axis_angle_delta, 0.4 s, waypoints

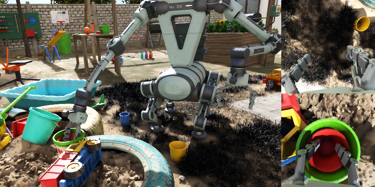R 721 -391 151, 43 -15 -89, -34 -94 0, 68. L 406 320 301, 0 0 -100, 0 -100 0, 116. Camera 1392 288 659, -87 -39 -29, -39 92 -4

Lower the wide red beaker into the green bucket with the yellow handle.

right position: -0.1 0.1 -0.1; gripper: 4.5
left position: 0.0 0.0 0.0
